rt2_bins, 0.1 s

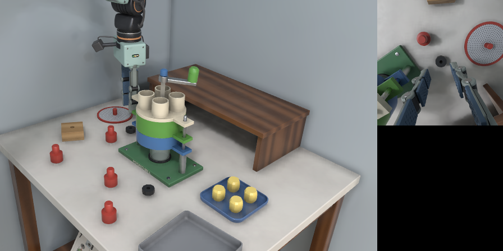R 606 186 103, 0 0 -100, 28 96 0, 42. Base. Camera -9 -680 607, 62 63 -48, 73 -68 6

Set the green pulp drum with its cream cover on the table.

0 127 126 147 129 129 122 178 128 128 128
